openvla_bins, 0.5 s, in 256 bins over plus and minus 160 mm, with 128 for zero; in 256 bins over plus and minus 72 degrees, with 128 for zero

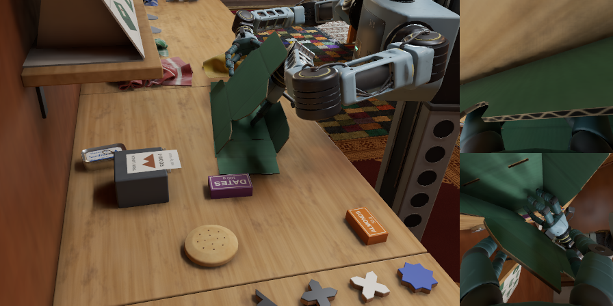R 55 -273 1308, 4 77 -64, 97 -18 -15, 98, tips 19 -56 131, 19 58 131, -19 58 131, -19 -58 131. L 66 -118 1261, -52 62 59, -33 49 -81, 42, tips 18 32 130, 19 -27 129, -19 -36 131, -19 36 131. Base. Camera 1396, 3 -85 -53

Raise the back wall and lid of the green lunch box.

45 110 112 127 161 100 186 127 133 129 128 115 129 128 115 129 128 141 129 128 128 128 128 128 128 130 128 128 128 128 128 128 128 127 128 128 128 128 128 128 128
